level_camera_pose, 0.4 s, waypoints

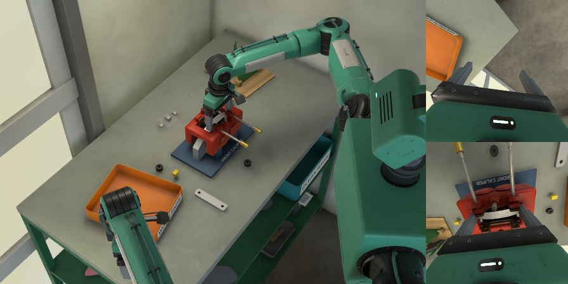R 19 1278 1249, 0 100 0, -58 0 -81, 95. L -207 1213 709, 0 100 0, -6 0 -100, 110. Base. Camera 1415, 0 74 67, 100 0 0
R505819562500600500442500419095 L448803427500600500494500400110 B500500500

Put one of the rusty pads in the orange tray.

R505818562500600500442500419085
